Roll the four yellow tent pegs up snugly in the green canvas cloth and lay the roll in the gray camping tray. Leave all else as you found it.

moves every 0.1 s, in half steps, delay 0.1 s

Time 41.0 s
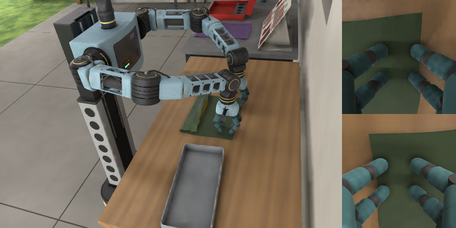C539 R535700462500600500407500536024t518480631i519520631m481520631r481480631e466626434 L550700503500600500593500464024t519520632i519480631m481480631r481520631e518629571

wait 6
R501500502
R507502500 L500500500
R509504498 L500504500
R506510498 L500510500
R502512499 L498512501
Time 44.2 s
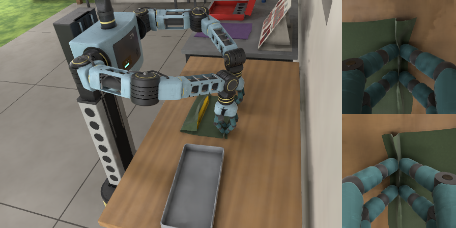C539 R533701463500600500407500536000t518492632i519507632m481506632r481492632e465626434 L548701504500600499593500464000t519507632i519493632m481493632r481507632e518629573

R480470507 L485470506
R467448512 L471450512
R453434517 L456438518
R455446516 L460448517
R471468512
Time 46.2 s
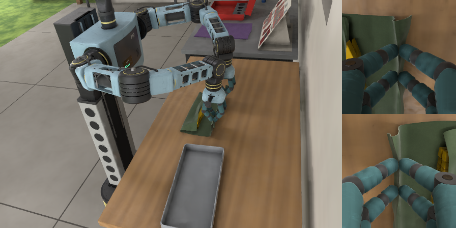C539 R521686468500600500407500536000t518492632i519507632m481506632r481492632e459618426 L537687509500600499593500464000t519507631i519493632m481492633r481507632e519622582

R417454532 L420450533
R414472535e468472477 L414468535
R409492535e472482479 L409490535
R408508537 L408508537
R409526535 L409526535
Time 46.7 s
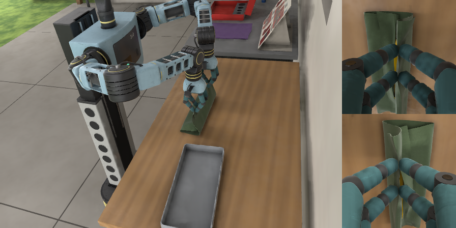C539 R504679474501600500407501536000t518492632i519507632m481506632r481492632e452611421 L519679515501600499593499464000t519507631i519493632m481492633r481507632e517617591

R414540535 L414540535
R421554531 L421554531
R432564526 L432564526e501520502
R447566519 L447566519
R461562514 L462562516
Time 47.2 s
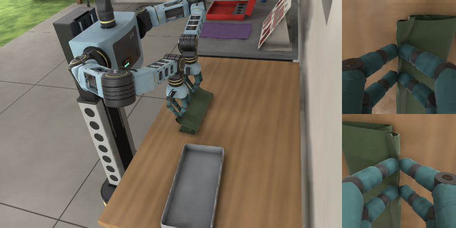C539 R487689481500600499407501536000t518492632i519507632m481506632r481492632e449614418 L503689522500600500593499464000t519507631i519493632m481492633r481507632e517619596

R474554509 L476556511
R483546508i500474485r500526485 L483548508t500482491i500526485
R491530504t500513493i500481489m500482489r500519489 L491532504t500488494i500519490m500520489r500482490
Rt500501497i500496496m500497496r500505496 Lt500499498i500504496m500505495r500497496
Rt500494499i500506499m500507499r500495499 Lt500507500i500494499m500494498r500507499
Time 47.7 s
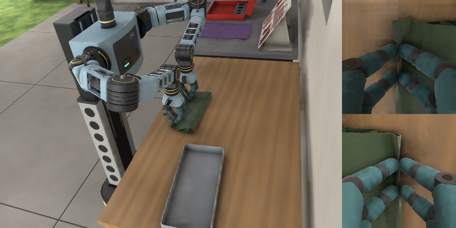C539 R483700483500600500407500536000t518492632i519507632m481507632r481492632e451619418 L499700523500600500593500464000t519507631i519492632m481492633r481507632e517624595

Rt500492500i500508500m500509500r500493500 Lt500509500i500492499m500492499r500509500
Rt500492501i500510501m500509501r500491501 Lt500509501i500491500m500491500r500510501
R498500501t500496501i500505501m500505501r500495501 Lt500504500i500495500m500495500r500505500
Rt500499500i500502500m500501500r500498500 Lm500499500
R498496501t500495500i500506500m500506500r500494500 L497494500t500505500i500494500m500494500r500506500
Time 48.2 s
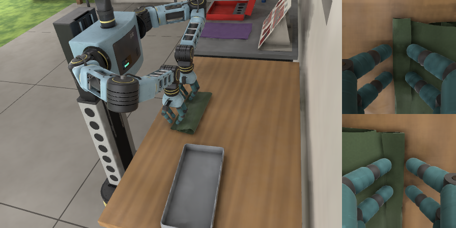C539 R483700483500600500407500536015t518484631i519516631m481516631r481484631e451619418 L499700524500600500593500464015t519516631i519484631m481484631r481516631e517624595

R496474501t500483500i500517500m500517500r500483500 L496472501t500517500i500483500m500483500r500517500
R497450502t500494500i500505500m500505500r500495500 L496450501t500506500i500494500m500494500r500506500
R503440508t500488500i500513500m500513500r500487500 L500442497494500502500t500513500i500486500m500486500r500514500
R512448513t500485499i500517499m500517499r500483499e504472509 L507448492486500505500t500515500i500484500m500484500r500516500
R523466518t500484500 L514464492477500510500i500484500m500484500r500516500
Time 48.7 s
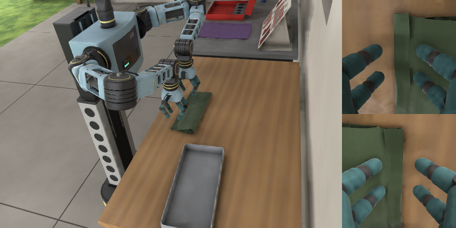C539 R483692483500600500407500536039t518472631i519527632m481527632r481473632e450616418 L498693523499600498593500464040t519529631i519472631m481472631r481528631e517622596

R531484522 L518478491470500513500
R538494524 L522490489465500514500
R539500526i500502500m500502500r500498500 L524496485462500513500e478518561
R541502525 L525498484462500513500
R542504523 L525498484462500513500
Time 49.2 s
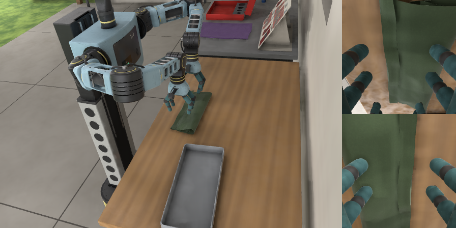C539 R490690488499600500407500536068t518458631i519542631m481542631r481458631e455614423 L503689520490596475593500464067t519542631i519458631m481458631r481542631e514624608

R542504523 L525498484462500513500
R541502525 L525498484462500513500
R541502525 L525498484462500513500
R541502525 L525498484462500513500
R541502525 L527500482462500513500
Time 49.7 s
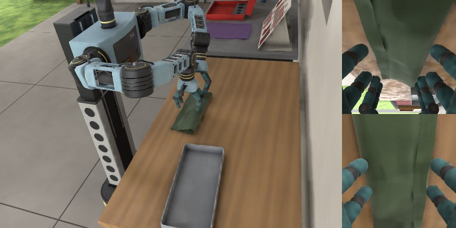C539 R500690493499600500407499536068t518458631i519542631m481542631r481458631e461615429 L508688516481585451593500464067t519542631i519458631m481458631r481542631e509629617

R538502521 L525500484465498514500
R526502515 L518500487474498509500
L508500494
hold
hold
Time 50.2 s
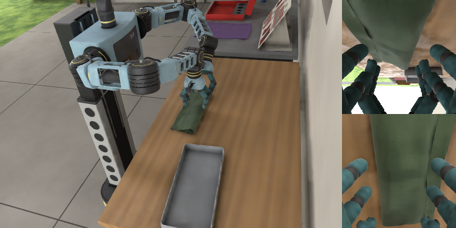C539 R506691497499600500407500536068t518458631i519542631m481542631r481458631e465617435 L513688513475572435593500464067t519542631i519458631m481458631r481542631e506634621

hold
hold
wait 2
R499500496
hold
hold
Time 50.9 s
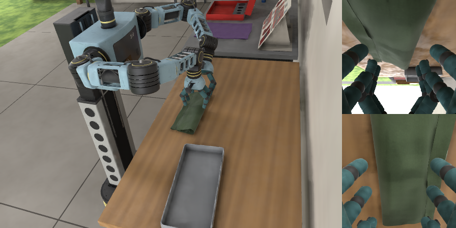C539 R506691497500600500407500536068t518458631i519542631m481542631r481458631e465617435 L512688513476572435593500465067t519542631i519458631m481458631r481542631e506634621

hold
hold
R492510493502500499500 L491514492
R486522488 L488530484
R485532486 L487542482
R489534488 L490544487
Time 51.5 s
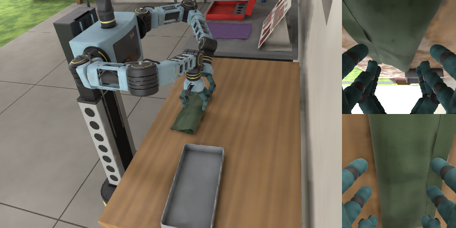C539 R505693495500600500407500536068t518458631i519542631m481542631r481458631e465618434 L511691511475572435593500464067t519542631i519458631m481458631r481542631e506635620

R492528493 L492538493
R495522496 L496532498
hold
L497508500
hold
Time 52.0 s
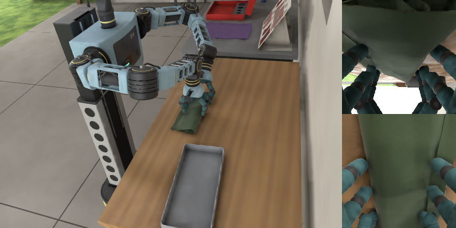C539 R504698494500600500407500536068t518458631i519542631m481542631r481458631e464620433 L511698510475572435593500464067t519542631i519458631m481458631r481542631e507638618

Lt500495500i500506500m500506500r500494500
Lt500489500i500512500m500512500r500488500
Lt500488500
Lt500488500i500512500m500512500r500488500
Lt500488500i500512500m500512500r500488500
